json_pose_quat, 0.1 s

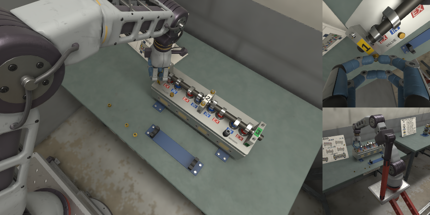R 854 41 1059, -14 12 -98, -64 -77 0, 7, tips 18 -12 131, 18 11 131, -18 5 129, -18 -5 129. Base. Camera 558 -249 1639, 32 28 -91, 65 -76 -1
{"arm": {"position": [0.854, 0.041, 1.059], "rotation": [0.033, -0.937, 0.337, 0.089], "gripper": 0.007, "thumb": [0.018, -0.012, 0.131], "index": [0.018, 0.011, 0.131], "middle": [-0.018, 0.005, 0.129], "ring": [-0.018, -0.005, 0.129]}, "base": [0.000, 0.000, 0.000]}

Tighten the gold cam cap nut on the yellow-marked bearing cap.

{"arm": {"position": [0.861, 0.047, 1.057], "rotation": [0.058, -0.817, 0.568, 0.082], "gripper": 0.000, "thumb": [0.018, 0.010, 0.113], "index": [0.018, -0.022, 0.103], "middle": [-0.018, -0.024, 0.103], "ring": [-0.018, 0.024, 0.103]}}
